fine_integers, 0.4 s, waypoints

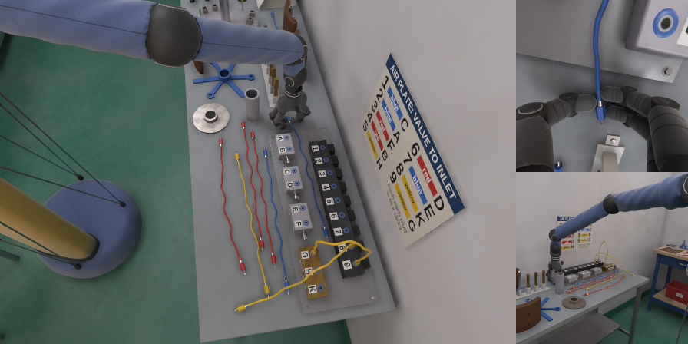R 390 -1035 -1, 1 1 -100, -47 88 1, 8, tips 0 -19 158, 15 7 160, -15 16 160. Base. Camera -386 -1089 1041, 46 11 -88, 20 -98 -1
38983,-103532,-93,-7504,30323,159,846,0,-1928,15824,1517,729,15982,-1517,1608,16007,0,0,0

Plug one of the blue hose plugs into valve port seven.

39048,-103594,1200,-7517,30308,152,0,0,-1294,15648,1517,293,15805,-1517,1164,15814,4,0,-1
